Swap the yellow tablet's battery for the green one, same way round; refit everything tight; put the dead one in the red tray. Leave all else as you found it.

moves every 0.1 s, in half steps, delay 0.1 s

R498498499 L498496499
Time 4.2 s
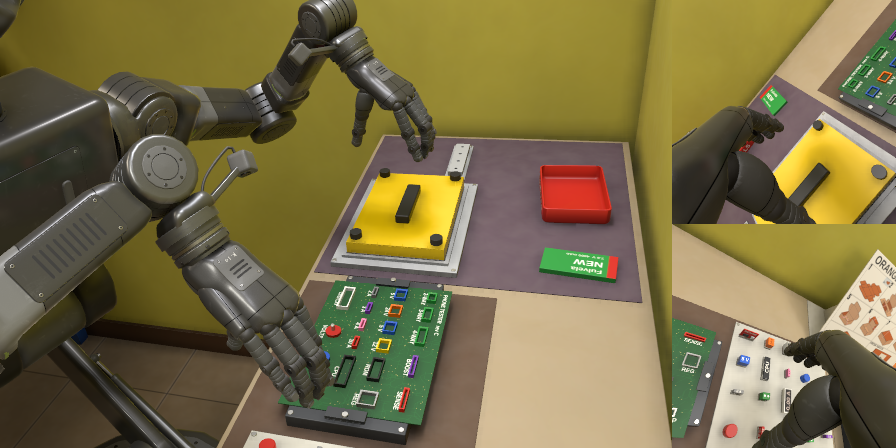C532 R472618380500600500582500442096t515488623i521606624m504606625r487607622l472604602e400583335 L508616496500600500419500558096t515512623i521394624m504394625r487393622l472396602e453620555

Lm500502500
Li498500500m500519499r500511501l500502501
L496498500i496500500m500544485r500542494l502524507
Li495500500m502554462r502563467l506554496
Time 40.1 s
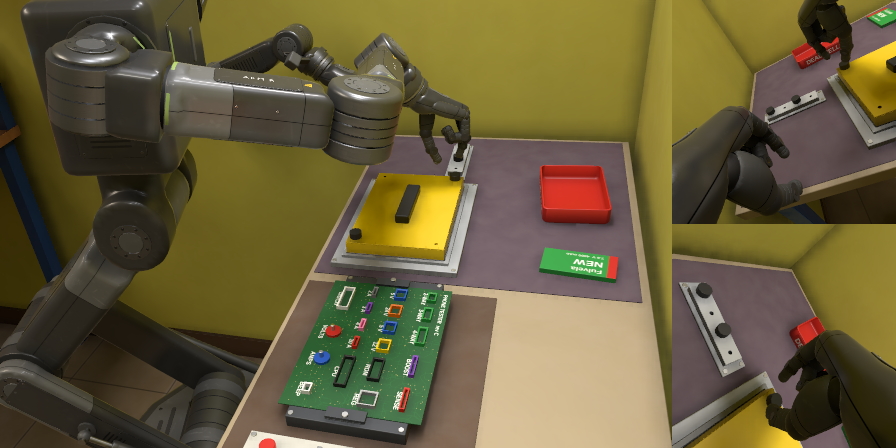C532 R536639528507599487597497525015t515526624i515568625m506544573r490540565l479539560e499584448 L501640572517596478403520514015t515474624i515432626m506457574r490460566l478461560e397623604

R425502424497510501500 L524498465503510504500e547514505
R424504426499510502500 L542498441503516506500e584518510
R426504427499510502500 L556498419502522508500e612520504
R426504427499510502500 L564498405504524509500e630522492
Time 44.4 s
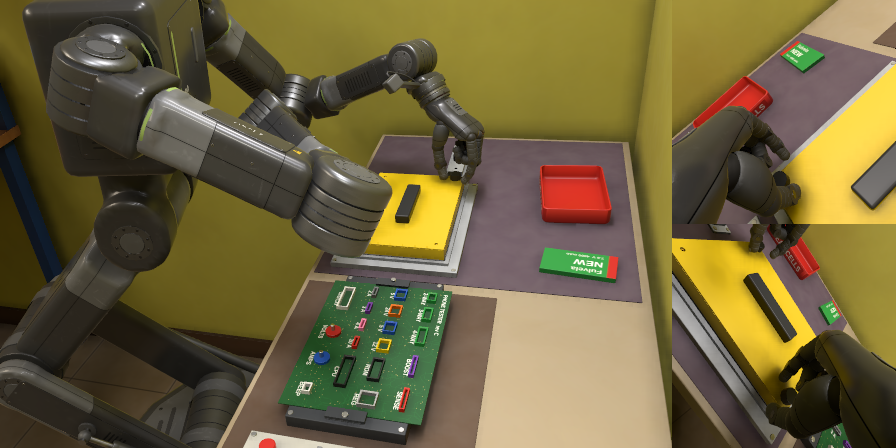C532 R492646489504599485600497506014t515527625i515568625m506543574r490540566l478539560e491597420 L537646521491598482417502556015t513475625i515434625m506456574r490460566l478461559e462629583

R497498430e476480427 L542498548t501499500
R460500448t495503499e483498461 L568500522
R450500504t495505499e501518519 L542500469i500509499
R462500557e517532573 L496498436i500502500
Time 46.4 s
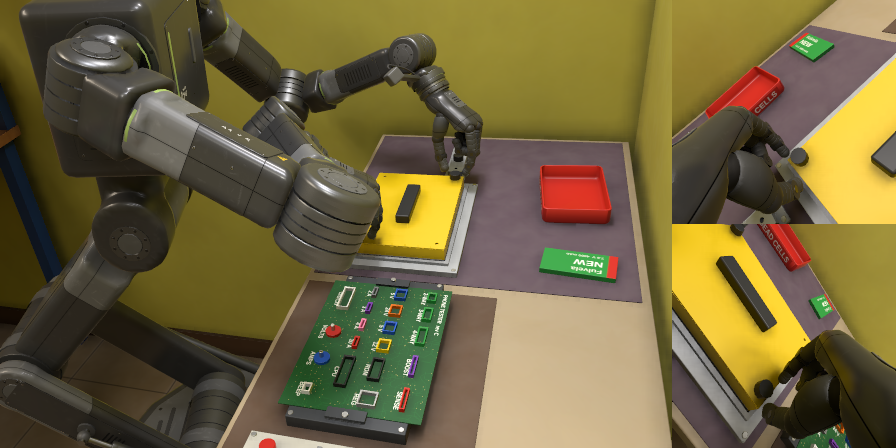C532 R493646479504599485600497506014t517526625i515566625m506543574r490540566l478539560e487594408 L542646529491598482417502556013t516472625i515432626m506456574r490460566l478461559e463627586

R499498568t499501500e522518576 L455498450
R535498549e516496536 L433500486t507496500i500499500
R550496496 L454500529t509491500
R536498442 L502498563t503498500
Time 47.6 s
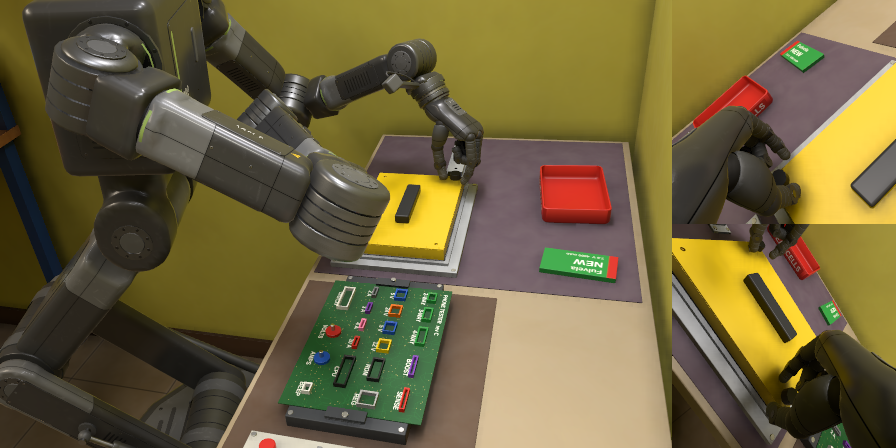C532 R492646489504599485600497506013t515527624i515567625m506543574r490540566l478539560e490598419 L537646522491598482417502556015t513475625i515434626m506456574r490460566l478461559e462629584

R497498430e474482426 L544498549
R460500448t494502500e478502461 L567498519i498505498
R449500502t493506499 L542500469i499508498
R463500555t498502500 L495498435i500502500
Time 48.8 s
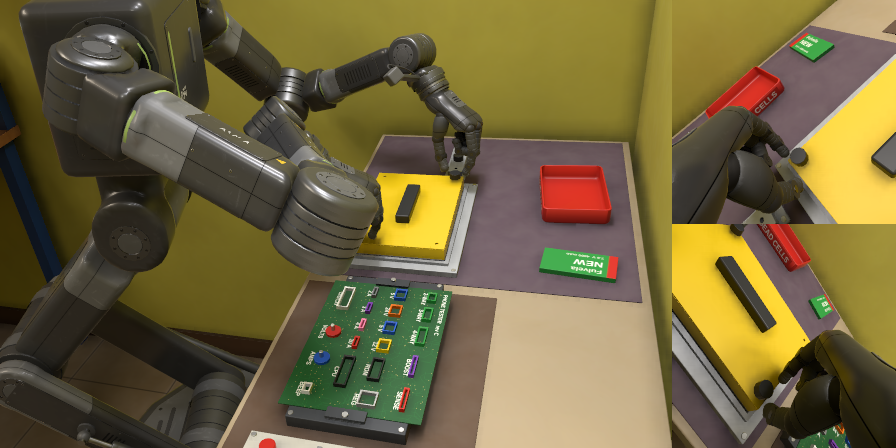C532 R493646479504599485600497506014t517526625i515566625m506543574r490540566l478539560e486595408 L542646529491598482417502556014t516473625i515432626m506456574r490460566l478461559e463626587

R501498569t499500500 L455498450
R535498549 L434498484
R550498493 L454498529t509492500
R535496441 L502498563t502498500
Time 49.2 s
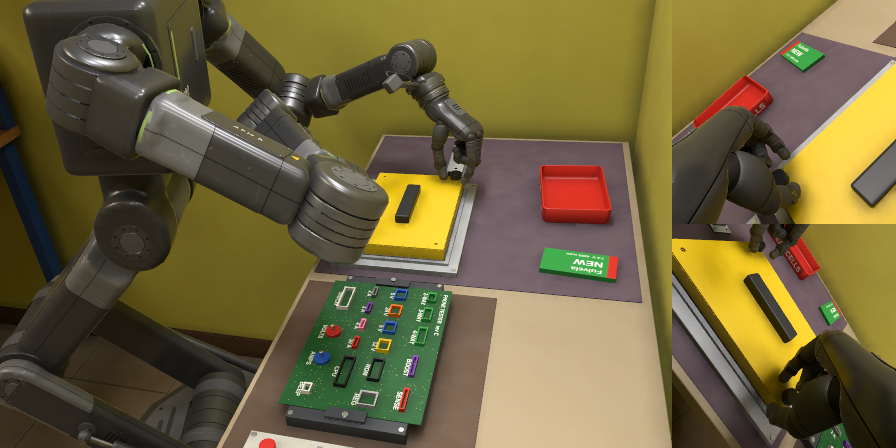C532 R492646489504599485600497507013t514527624i515567625m506543574r490540566l478539560e489599419 L537646522491598482417502556014t514474625i515434626m506456574r490460566l478461559e462628584

R497498430e477478426 L544500549
R459500450t495504499e482498463 L566500518
R449500506t498505499e500520521 L542500466i499507499
R463500555e517532573 L495498435i499502500
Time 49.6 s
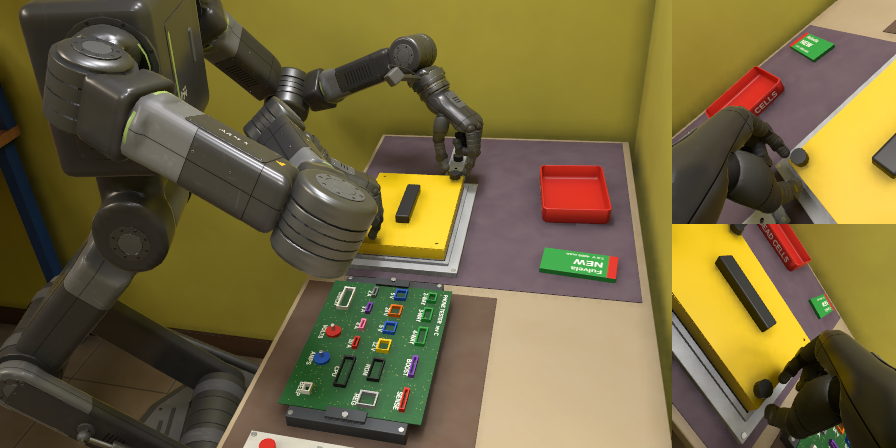C532 R493646479504599485600497506014t515526625i515566625m506543574r490540566l478539560e486596408 L542646529491598482417502556013t516472625i515432626m506456574r490460566l478461559e463626587

R499498564t500501500 L459498450
R526498535 L447498489
R533498493 L470500522t506492499
R513498473 L504498525t501498499i500500499
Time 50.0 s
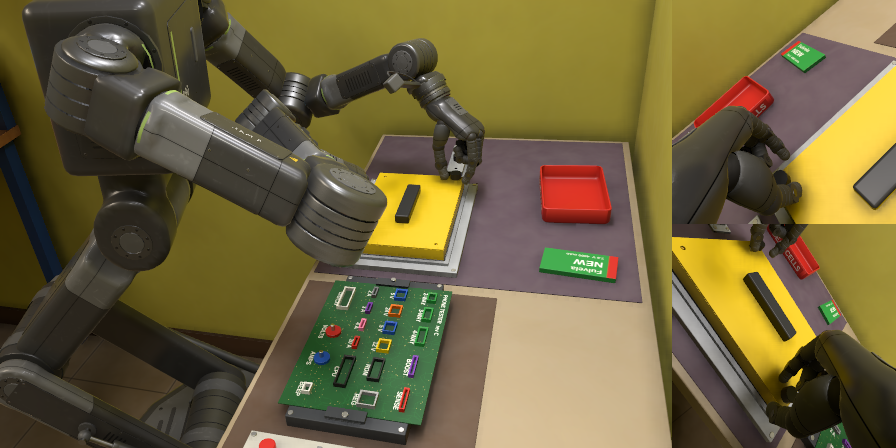C532 R491646488504599485600497506012t515528624i515567625m506543574r490540566l478539560e489599418 L538646522491598482417502556014t514474625i515434626m506456574r490460566l478461559e463628584

R494498474 L518498512
R492498486 L513498505t499501500
hold
hold
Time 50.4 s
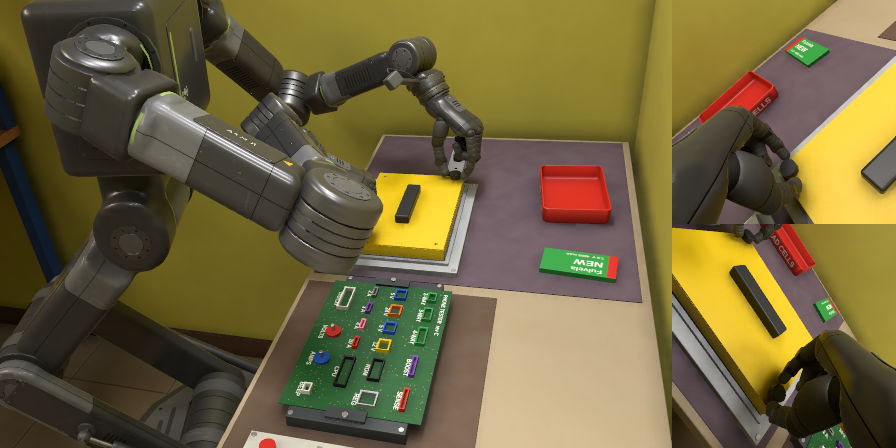C532 R493646484504599485600497506012t515528624i515566625m506543574r490540566l478539560e488598413 L540646525491598482417502556012t515472624i515435625m506456574r490460566l478461559e463627586

R498498499
Rt500503500i500498500 Lt500498500i500501500
Rt500505500i501496500 Lt500496500i500503500
Ri500496500 Lt500496500
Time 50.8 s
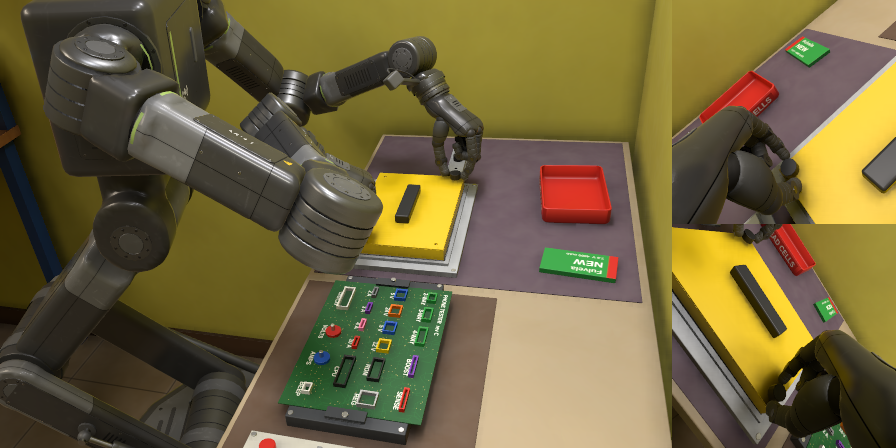C532 R493646484504599485600497506010t515529624i515565625m506543574r490540566l478539560e488598413 L540646526491598482417502556011t515472624i515435625m506456574r490460566l478461559e463627586

Rt499500500i500496500 Lt500496500i500503500
Rt500501500i500499500 Lt500496500i500499500
Rt500506499i500496499m500500499r500500499l500500499 Lt500499500i500501500
Rt501509498i501494498m500500497r500500497l501500497 Lt500495498i501506498m500500498r500500498l501500499
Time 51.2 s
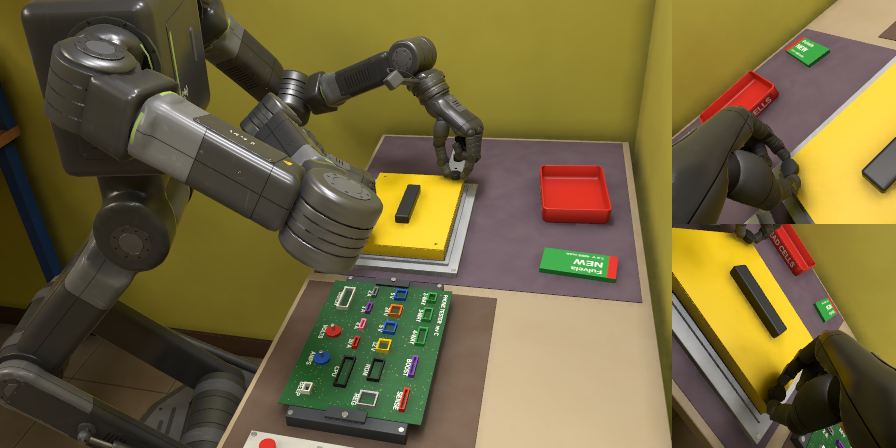C532 R493646484504599485600497506008t515530625i515563626m506543574r490540566l478539560e488598413 L540646526491598482417502556007t515468625i515435625m506456574r490460566l478461559e463627586

Li501508498m500500497r500500497l501500497
Rt500509497i501493498m500500497r500500497l501501497 Lt501494498m500500497r500500497
R498496499m500500497r500500497 L498496499m500500497r500500497l500500497
R498492499t500508498m500500497r500500497l500500498 L498492499m500500497r500500497
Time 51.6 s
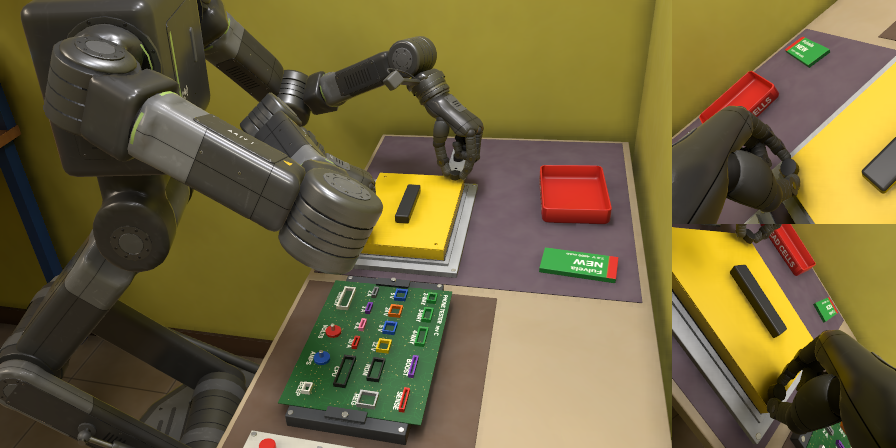C532 R493646484504599485600497506006t515532624i515562625m507544570r490540562l479539556e488598413 L540646526491598482417502556006t515468624i515437625m506456571r490460563l479461557e463627586

R498486499m500500497r500500497l500500498 L498486499m500500497r500500497l500499498
R498484499 L500482500m500500497r500499497l501499498
Rt501508498m500500497r500501498l500501498
Lm500500497l500499498
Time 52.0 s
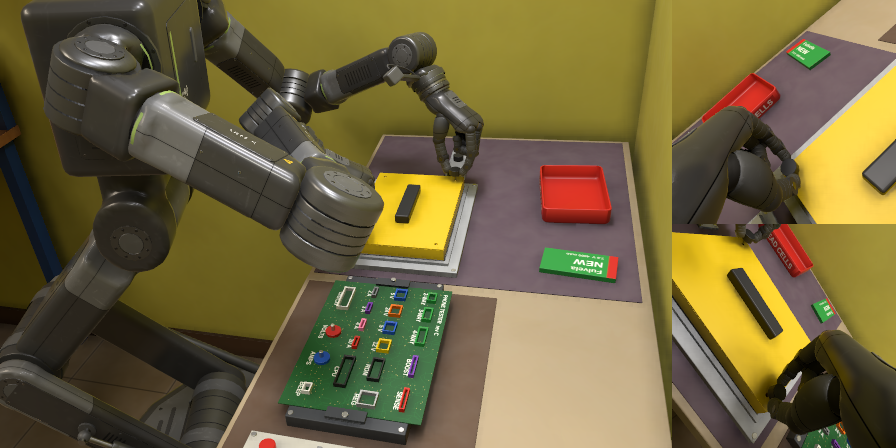C532 R493643484504599485600497506006t515532624i515562625m507544567r491540559l479540554e488597413 L540644526491598482417502556006t515468624i515437625m507456567r490460559l479460554e463627586

hold
Rm500501499r499501499l500501499 Lr499499499
hold
R498494499 L497492501
R498492499 L497484501500498500500
R502486501 L500480509500490500500
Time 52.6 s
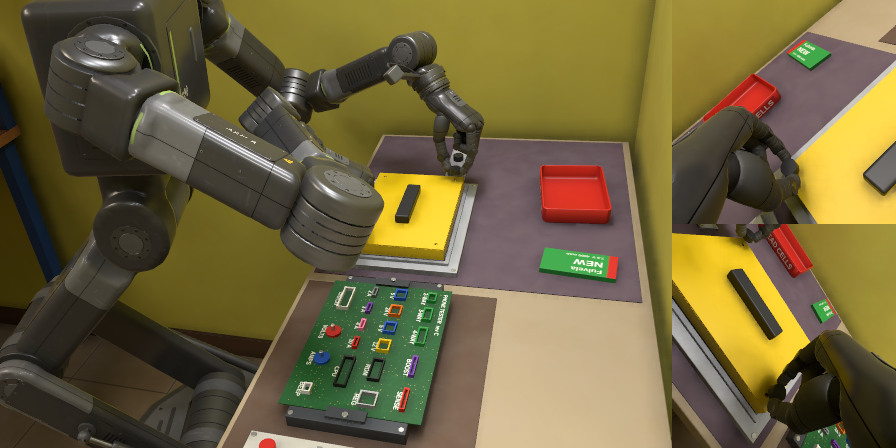C532 R493643484504599485600497506006t515532624i515562625m507545564r490541558l478541552e488597413 L540643526491598482417502556006t515468624i515437625m507456565r490459558l478459552e464626586

R505482503e508486502 L503480520500480500500
R518478505e511480501 L503484531500470500500
R532482508500498500500e509478500 L505490537500464500500
R547486514500496500500e510480499 L506494540500460500500
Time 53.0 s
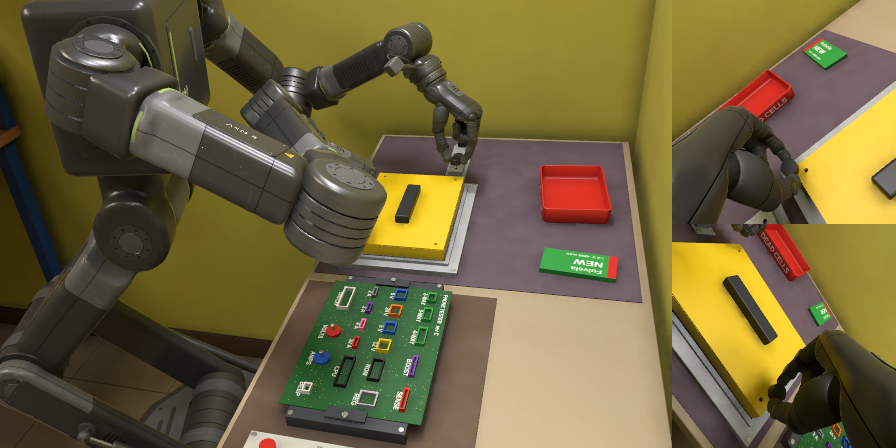C532 R494640484504599485600497506006t515532624i515562625m507545564r490541557l478541552e489595414 L540640529493598481411502545006t515468624i515437625m507456565r490459558l478459552e463626587

R561492518500494500500e509478500 L506494540500458500500
R567496519500494500500e510480503 L505498544501460498500e480514498
R571496521501494498500e509482505 L509500558501462498500e480510503
R569496520501494498500e508486507 L514506574500466500500
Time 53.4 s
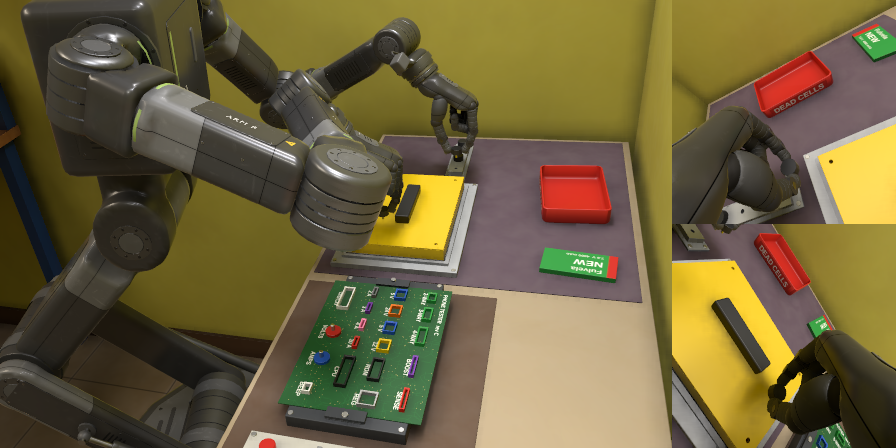C532 R506639488504599485599498510006t515532624i515562625m507545564r490541557l478541552e491590414 L542639538499598480402503518006t515468624i515437625m507456565r490459558l478459552e459628588

R571496521501494498500e509484509 L518510592500468500500
R565498520500494500500 L519518595502474501500
R559496517 L517524580502480501500
R545496513501496498500 L512526552500486500500
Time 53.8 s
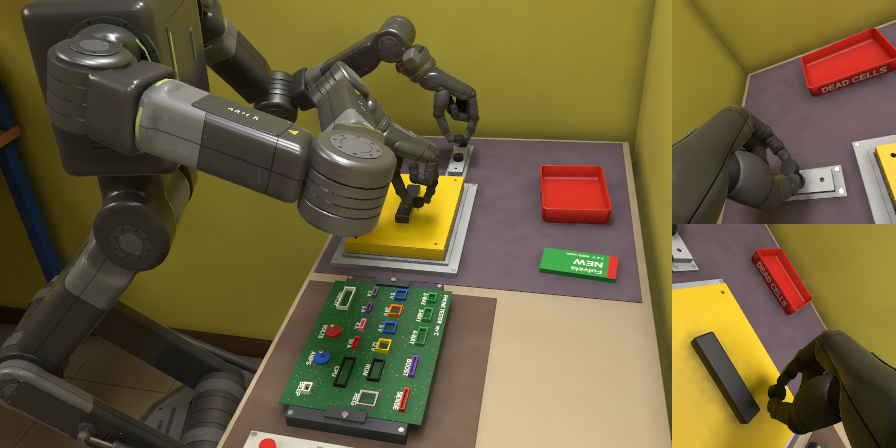C532 R521638492504599485599498514006t515532624i515562625m507545564r490541557l478541552e493587416 L546642555503598480400502495006t515468624i515437625m507456565r490459558l478459552e454629592

R530498507 L504522523
R515498502 L497514505
L496506498503500499500
hold
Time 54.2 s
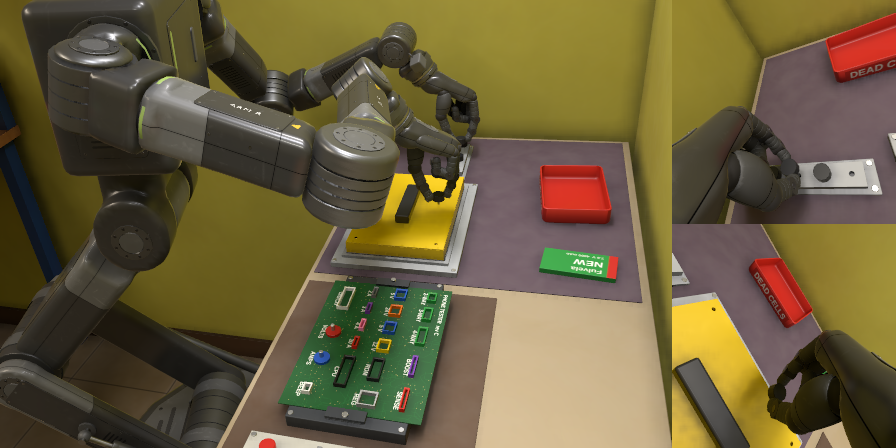C532 R528638494505599485599497516006t515532624i515562625m507545564r490541557l478541552e494587418 L547647562504598480401502489006t515468624i515437625m507456565r490459558l478459552e452629593

hold
hold
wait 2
R496498498 L497496496
hold
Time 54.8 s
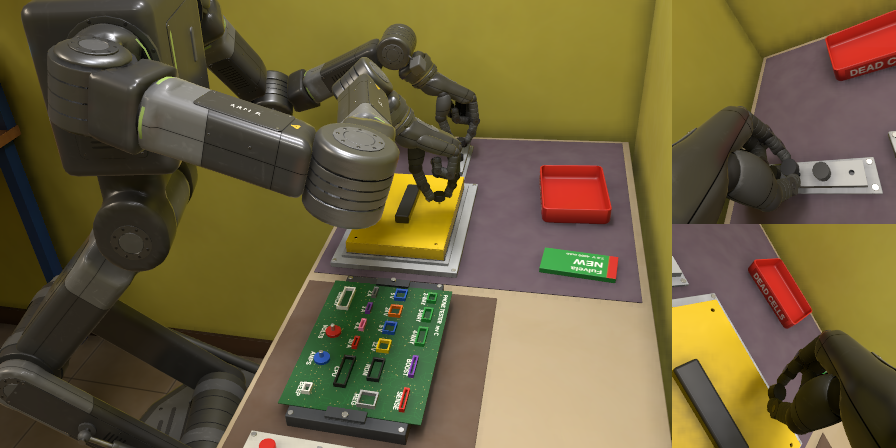C532 R528638494505599485599497516006t515532624i515562625m507545564r490541557l478541552e494587418 L547647562505598481401502489006t515468624i515437625m507456565r490459558l478459552e452629593

hold
hold
L499502497
L499508497501500498500
L497516496
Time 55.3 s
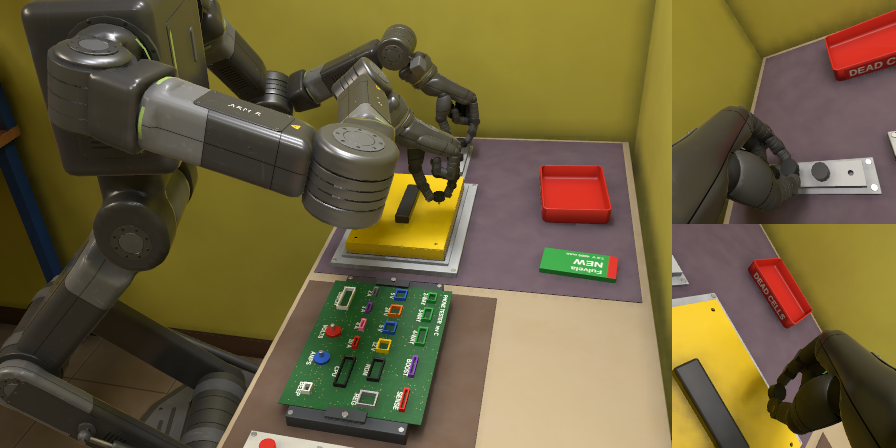C532 R528638494505599485599497516006t515532624i515562625m507545564r490541557l478541552e494587418 L547648562505598481401503489006t515468624i515437625m507456565r490459558l478459552e452629593

L496518498
L498514499
L498508499
L498502499501500498500
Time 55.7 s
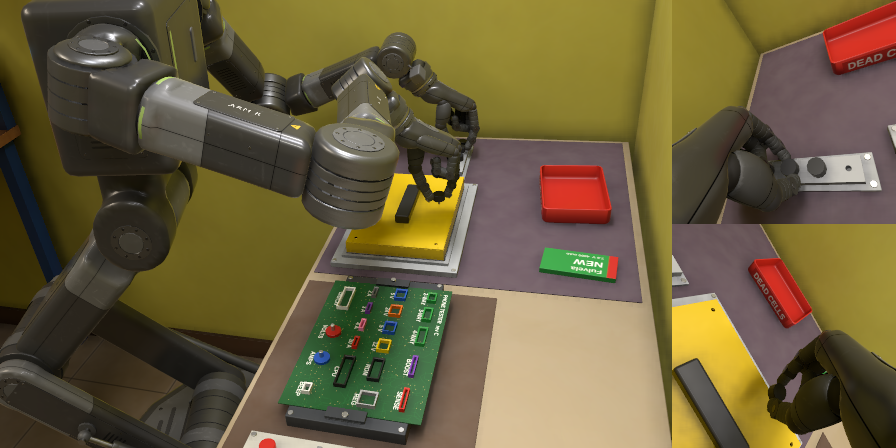C532 R528638494505599485599497516006t515532624i515562625m507545564r490541557l478541552e494587418 L547651562505598481401503489006t515468624i515437625m507456565r490459558l478459552e450630592

L498500499
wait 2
Lt500497499i500503499
L498494499t501500500i500501500
Lt500501500i500499500
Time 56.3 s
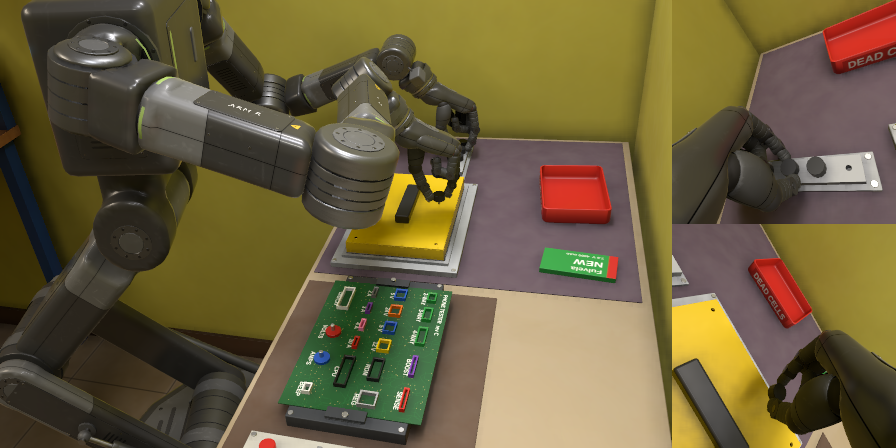C532 R528638494505599485599497516006t515532624i515562625m507545564r490541557l478541552e494587418 L547652562506598481401504489007t515468624i515437625m507456565r490459558l478459552e450630592

L498492499t500501500i500498500
L496488498t500502500i500498500
L496482498t500503500i500497500
L496474498t500503500i500498500m500500502r500500502l500500502
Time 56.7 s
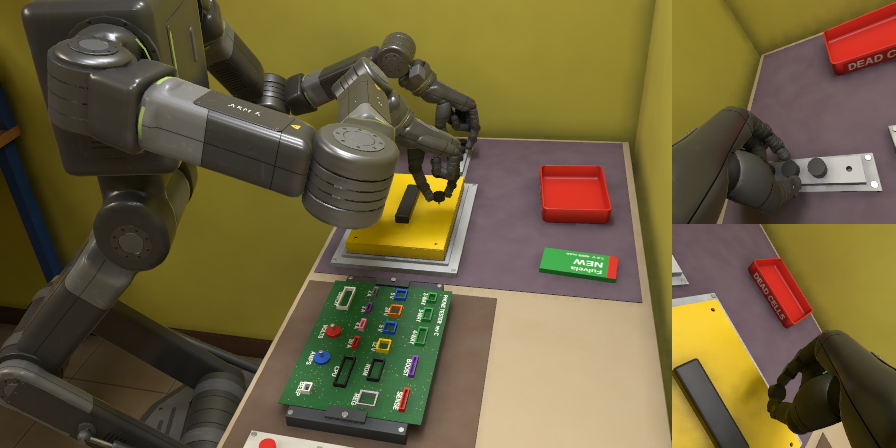C532 R528638494505599485599497516006t515532624i515562625m507545564r490541557l478541552e494587418 L547650562506598481401504489010t515471624i515435625m507456565r490459558l478459552e450630593

R497498501 L493468501t500503500i500498500m500501505l500500503
R503498515500498500500 L469464506499504497500m500500503r501502504l500501503
R508498534500496500500 L441466511500510496500m500500502r501502504l500500503
R519498565500494500500e517496560 L411476517500514491500t500501500m500500502l501502503
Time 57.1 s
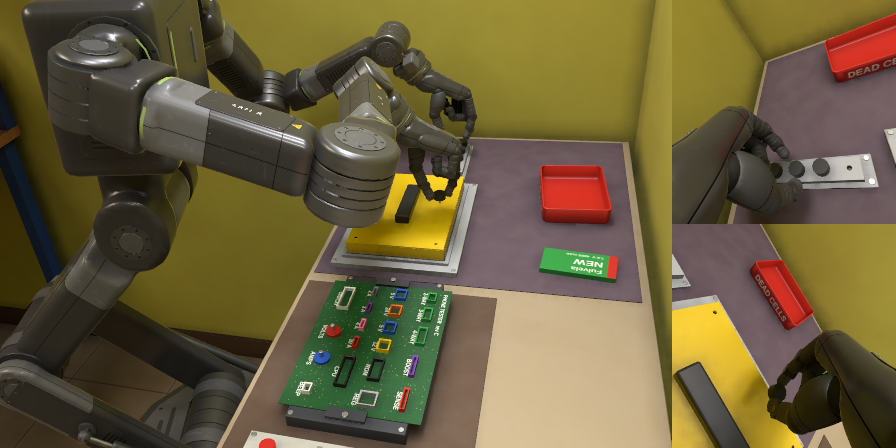C532 R529638496505599485599497517006t515532624i515562625m507545564r490541557l478541552e494587419 L544644563507598481401505491014t515474624i515432625m507457569r490460561l478460555e450629594

R527498592500492500500e520496584 L393484521500516488500r500500502l501501503
R532498607500492500500e518496599 L384490525499516490500m500500502r499500502l500500502
R531498609500492500500e510498602 L386490524499518490500m500500502l500500502
R532500607503488499500e504496600 L387490522499518490500m500500502r500499501
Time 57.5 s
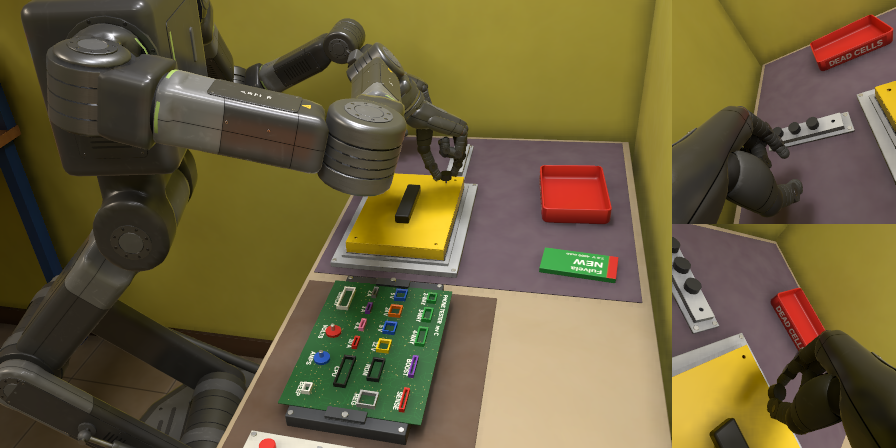C532 R534639515505599485598498522006t515532624i515562625m507545564r490541557l478541552e498586435 L522641568512597480401512501015t515474624i515432625m507457571r490461565l478460559e429628605

R529502605503484499500e498496595 L391490520499516490500m499500502r500499501
R526510601501478498500e492498589 L411494517500514491500m499500502
R523516595501472498500e487502582 L441496511501510494500
R519524574501474498500e485506565 L470496504m500499501
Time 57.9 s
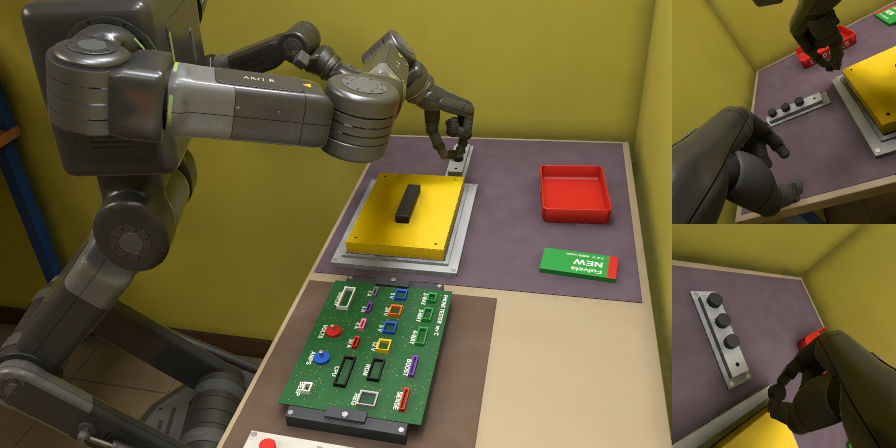C532 R540640537507599486594498534006t515532624i515562625m507545564r490541557l478541552e498586455 L503640572517596478403520512015t515474624i515432625m506457573r490460566l479461560e402620610

R515530552503480499500
R507526524
R502520508 L501500498
R500510500
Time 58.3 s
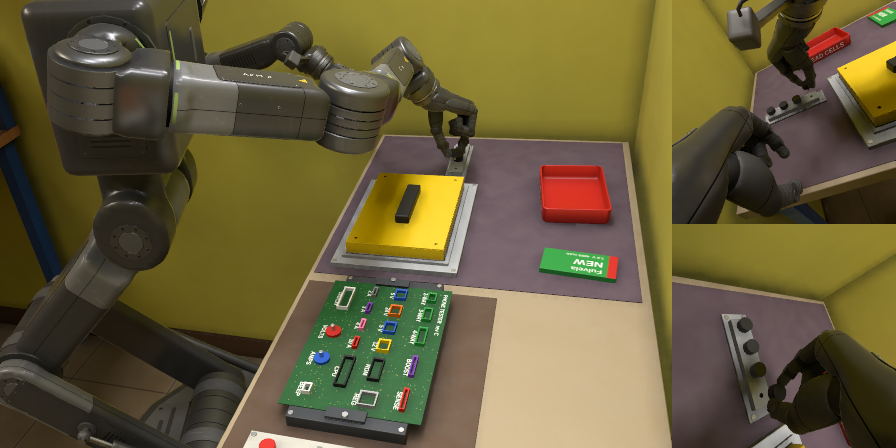C532 R542646547508599488590498544006t515532624i515562625m507545564r490541557l478541552e495587465 L501640572517596478403520513015t515474624i515432625m506456574r490460566l479461560e397618610

hold
hold
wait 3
R502498496 L501500498
hold
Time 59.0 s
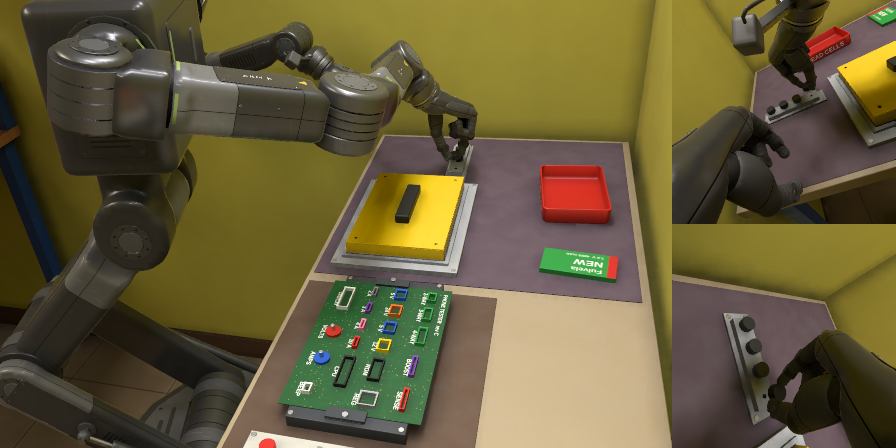C532 R542647547509599488590498544006t515532624i515562625m507545564r490541557l478541552e495588465 L500640572517596478403520513015t515474624i515432625m506456574r490460566l479461560e397618610

hold
hold
R501504498
R499510497
R499518497
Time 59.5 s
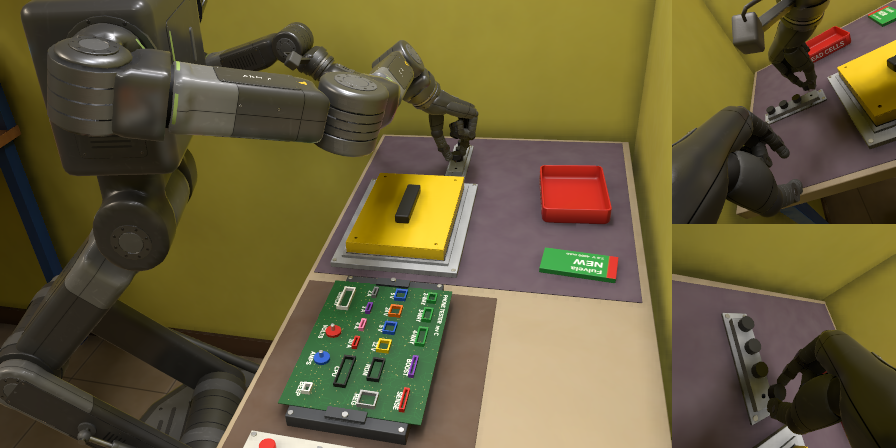C532 R543647547509599488590497544006t515532624i515562625m507545564r490541557l478541552e495588465 L501640572517596478403520513015t515474624i515432625m506456574r490460566l479461560e397618610

R500518496501498498500
R502516496
R501510498
hold
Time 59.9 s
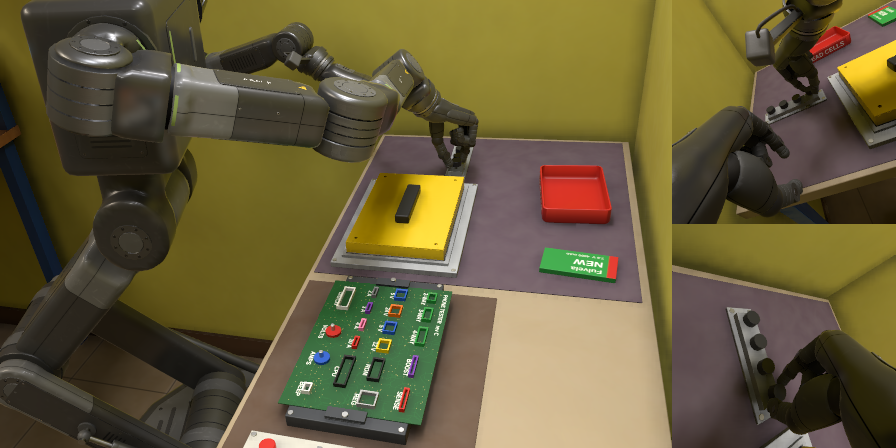C532 R543651546509599488589497545006t515532624i515562625m507545564r490541557l478541552e494590465 L501640572517596478403520513015t515474624i515432625m506456574r490460566l479461560e397618610

hold
R499498497
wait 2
Rt500504499i501496499
R499496497t501500500i500499500
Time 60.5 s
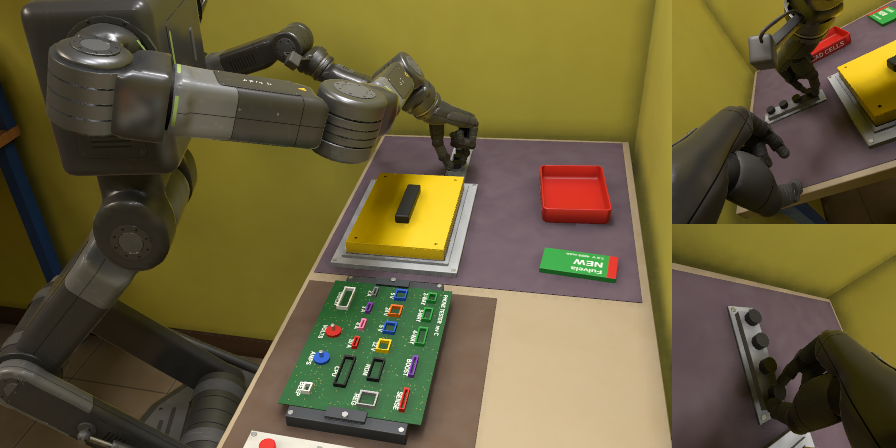C532 R543651546509599489589497545006t515532624i515562625m507545564r490541557l478541552e494591465 L501640572517596478403520513015t515474624i515432625m506456574r490460566l479461560e397618610

Rt500499500i500501500
R500494500t500498500i500502500
R500490500t500498500i500502500
R500482500t500497500i500503500
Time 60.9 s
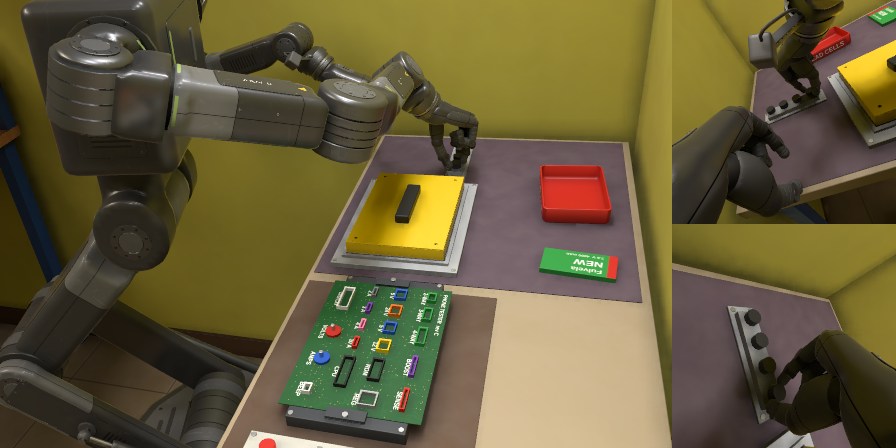C532 R543651546509599488589497545009t515530625i515564625m507545564r490541557l478541552e494591465 L501640572517596478403520513015t515474624i515432625m506456574r490460566l479461560e397618610

R499470497t500496500i500503500m500500502r500500502l500499502
R499458497r500500504l500500503
R499454497i500502500m500499507r500499503l500499503
R501456498m499499507r500500502e509474500
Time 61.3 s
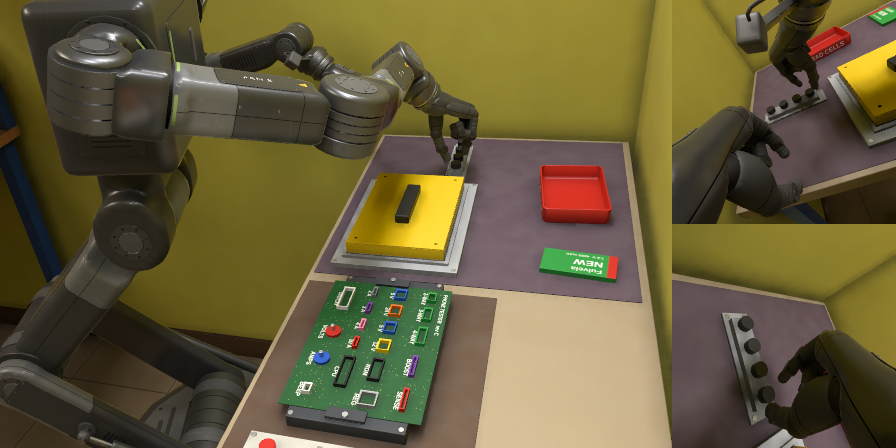C532 R543646546509599489589497545015t515526625i515567625m507545566r490541560l478541554e495588464 L501640572517596478403520513015t515474624i515432625m506456574r490460566l479461560e397618610

R501470498m499499506r500500502l501498503
Rm500500502r500500502l501498503
Rm500500502r500500502l501499503
Rr500500502
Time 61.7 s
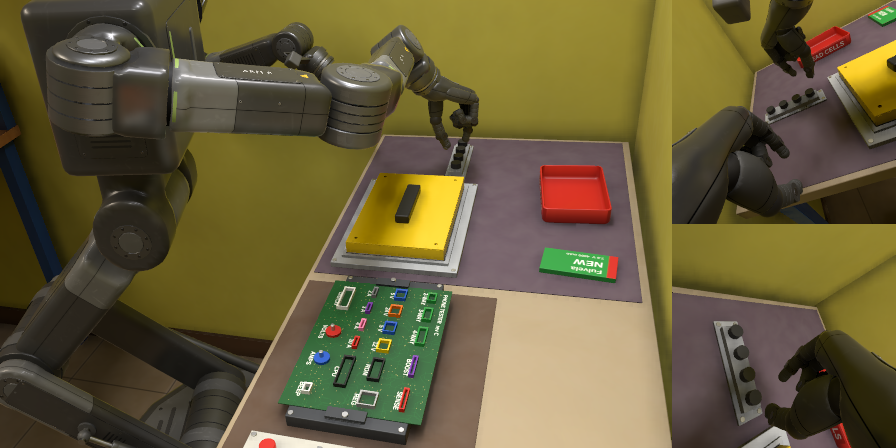C532 R543640546510599488589497545015t515526625i516569625m506543573r490541563l479538558e496585464 L501640572517596478403520513015t515474624i515432625m506456574r490460566l479461560e397618610

Rr500500502
Rt500499500i500501500
Rt499491502i500511502m499501512
Rt499478502i502522502m499515535
Rt500469499i505528499m498537546r500500501l500500501
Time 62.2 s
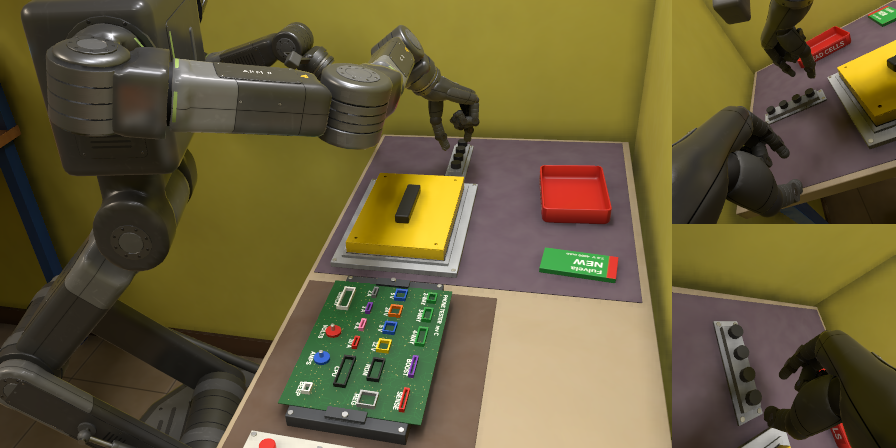C532 R543640546509599488589497545025t515520626i516577627m506543583r490541565l479539559e496585464 L501640572517596478403520513015t515474624i515432625m506456574r490460566l479461560e397618610

Rt501473496i505524497m500557535
Ri506515497m501542514
Rm502527501
Rm501511499r500499500
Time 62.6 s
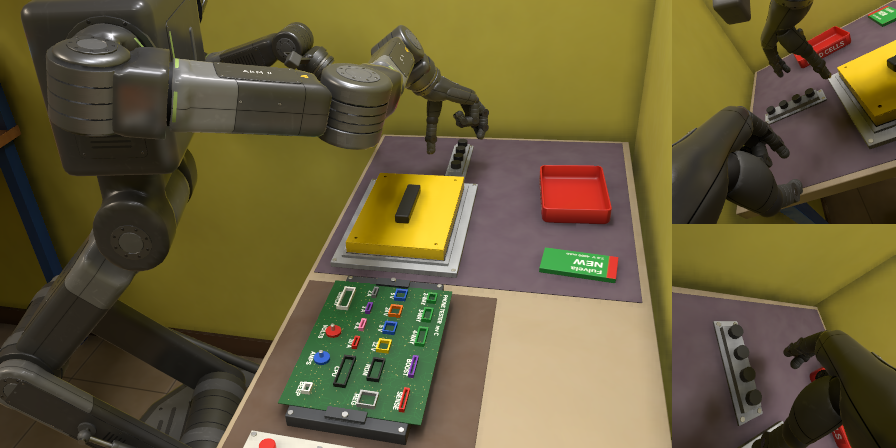C532 R543640546509599488589497545096t515490623i523605624m505598626r490541566l478538560e496585464 L501640572517596478403520513015t515474624i515432625m506456574r490460566l479461560e397618610

Rt500499500
hold
Le499514486
Le500534463
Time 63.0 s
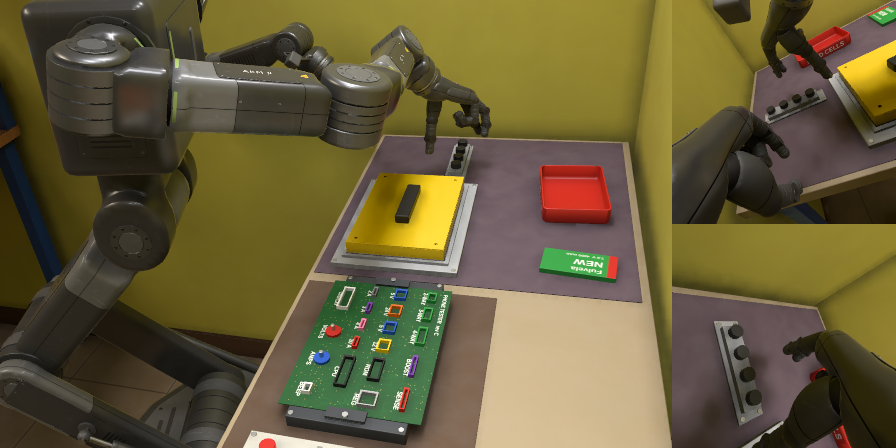C532 R543640546509599488589497545096t515488623i524606624m506606625r490540566l478538560e496585464 L501640572517596478403520513015t515474624i515432625m506456574r490460566l479461560e397618610

Le501546448
Le505548441
Le508546440
hold
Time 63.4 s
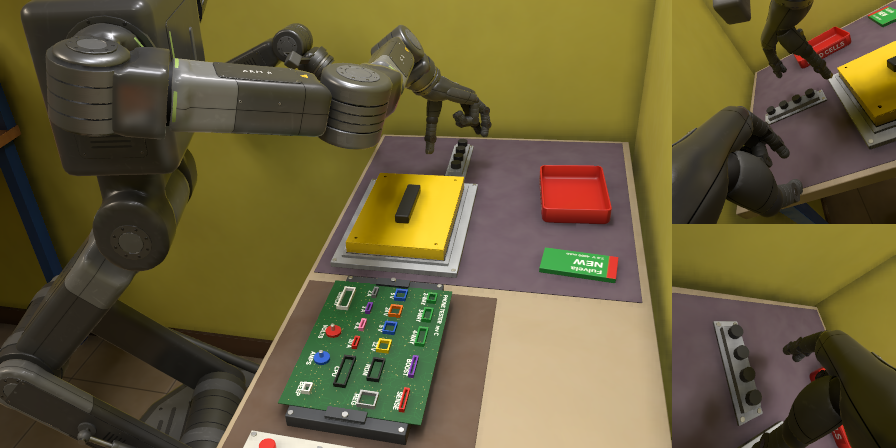C532 R543640546509599488589497545096t515488623i524606624m506606625r490540566l478538560e496585464 L501640572517596478403520513015t515474624i515432625m506456574r490460566l479461560e398626601

Le502512483
hold
hold
hold
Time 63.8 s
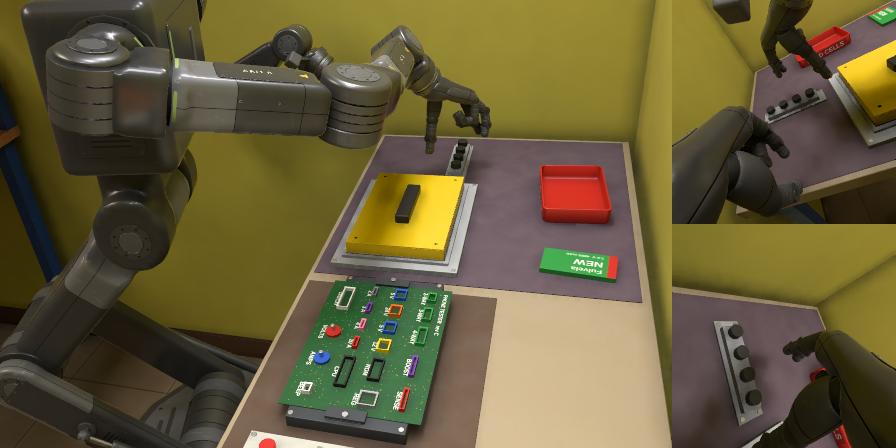C532 R543640546509599488589497545096t515488623i524606624m506606625r490540566l478538560e496585464 L501640572517596478403520513015t515474624i515432625m506456574r490460566l479461560e399630596

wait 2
R492498486502508501500t500510501i500495501m500494500
R481498472504516502500t500516501i500490501m500488500
R469496449505524503500t500515501i500488501m500487501
R459494434506532501500t500513500i500488500m500487500
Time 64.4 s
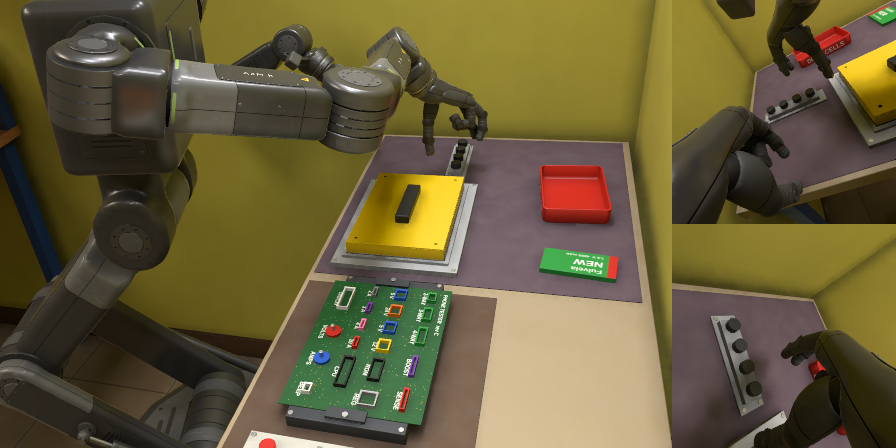C532 R541640543508599489592497538082t515500624i524598625m506597625r490540566l478539560e496585461 L501640572517596478403520513015t515474624i515432625m506456574r490460566l479461560e399630596

R453496424508538502500t500514500i500489500m500488500e504514443
R449496422507540504500t500514500i500489500m500488500e502514446
R452496421507540504500t500512500i500489500m500488500e499516447 L501498498
R451496423505540503500t500503500i500488500m500488500e496520450 L503498495497500501500
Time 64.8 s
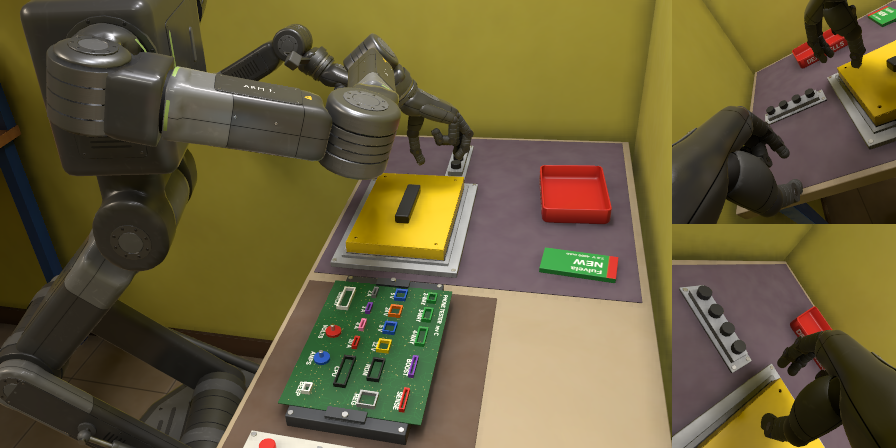C532 R531639528504600494599497513050t515517624i524583626m506581625r490540566l478539560e497588449 L501640572517596478403520513015t515474624i515432625m506456574r490460566l479461560e399630596

R451496423505538503500t500501500i500495500m500495500e492520452 L516492484496500503500
R451498423507538504500t500502500i500495500m500496500e489522453 L533490470494498506500
R453498424507538504500i500497500 L554484452491496511500
R458504431504534505500l500501499 L568480439487496516500
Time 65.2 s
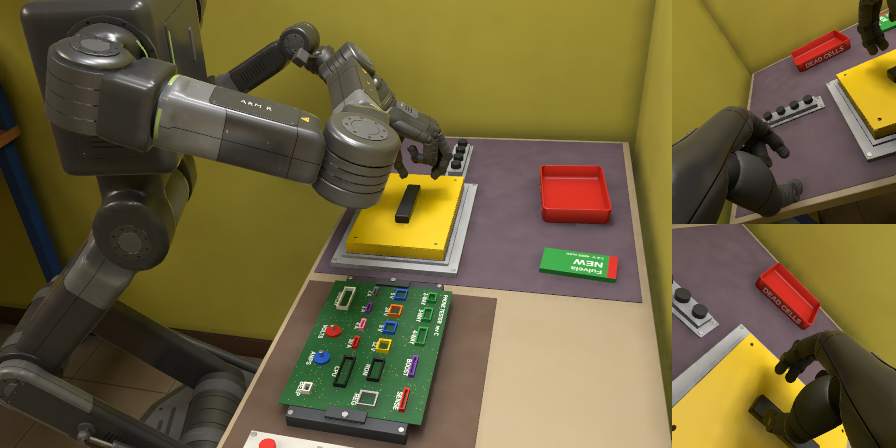C532 R521638513502600498599498486038t515520624i524574626m506573625r490540566l478539560e496593439 L505639568514596475402517512015t515474624i515432625m506456574r490460566l479461560e404631596

R470512451503524504500t500506499i500495499m500496499r500500497l501501498 L579476432484494516500
R485522473501514503500t500501500i500499500m501500500r500501500l501500500 L579478432485494515500
R494528490m500501500r500500501 L576478432485494515500
R497530496l500500501 L572478435488496514500e609502455
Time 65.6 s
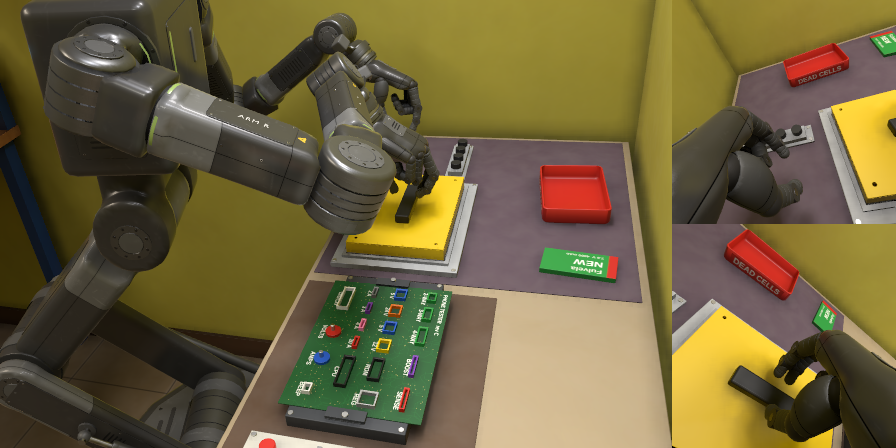C532 R516641505500600500596500471031t515524624i524570625m506570625r490540565l479539559e493598433 L520635554505594465401507507015t515474624i515432625m506456574r490460566l479461560e429635594

R498524499 L557480447490496510500
R496516498 L536486463492498507500
R498506499 L516492484495498504500
R498500499
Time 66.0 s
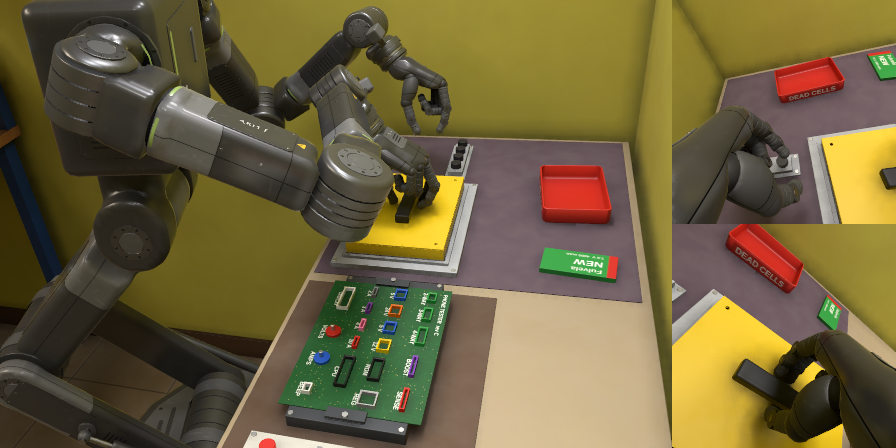C532 R516646505499600500596501471033t515523624i524571626m506572625r490540566l479539560e492600433 L531632545498591459400500505015t515474624i515432625m506456574r490460566l479461560e446635586

hold
hold
hold
hold
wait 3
